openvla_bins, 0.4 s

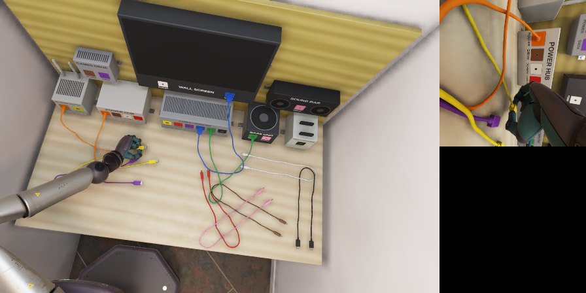R -315 7 1173, 64 10 76, -20 -94 29, 2, tips 17 35 106, 18 60 108, 7 44 63, -10 42 56, -22 42 51. Base. Camera 1158, 11 -31 -94

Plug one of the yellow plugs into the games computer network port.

138 111 78 132 117 95 0 128 122 131 127 134 131 128 129 127 128 128 128 128 128 128 128 128 128
